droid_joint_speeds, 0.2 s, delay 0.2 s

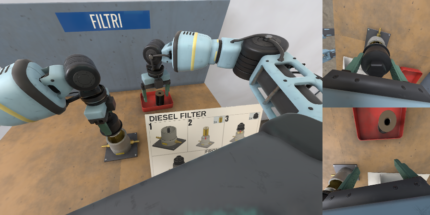R joints 112 30 -101 84 -81 84 -128, 532 -163 180, 0 1 -100, 2 -100 -1, 100. L joints 101 22 -82 101 89 -98 157, 433 59 198, 0 1 -100, 98 -20 0, 72. Torso joints 493. Base. Head -21 47. Camera 121 -28 557, 64 -25 -73, -36 -93 0

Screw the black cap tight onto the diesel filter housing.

[0.00, 0.00, 0.00, 0.00, 0.00, 0.00, 0.00, 0.10, -0.07, 0.01, -0.04, 0.01, -0.08, 0.05, 0.00, 0.44, 0.000, 0.000, 0.000, 0.00, 0.00, 0.00]
